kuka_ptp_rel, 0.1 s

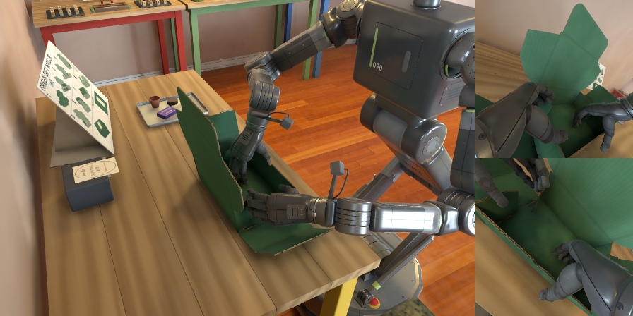R joints 56 27 -65 102 44 -90 53, 443 -71 813, -31 -5 -95, 93 18 -32, 79, tips 15 1 125, 21 95 126, 4 94 125, -13 92 121, -27 92 108. L joints 17 22 -12 96 81 -50 16, 496 82 871, -6 -93 -37, -99 10 -8, 67, tips 15 -4 124, 21 -88 125, 8 -84 125, -13 -89 121, -27 -90 109. Torso joints 277. Base. Camera 855 657 1463, -35 -73 -59, -90 44 -1

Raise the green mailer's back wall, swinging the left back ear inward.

R: PTP_REL {A1 0.01, A2 -0.02, A3 0.00, A4 -0.07, A5 0.02, A6 0.02, A7 -0.04}
R: GRIP(75.4)
L: PTP_REL {A1 -0.89, A2 -1.17, A3 0.93, A4 -1.26, A5 2.71, A6 0.67, A7 -6.26}
L: GRIP(69.1)
L: SET_middle({middle_x -1.2, middle_y -1.2, middle_z -0.2})
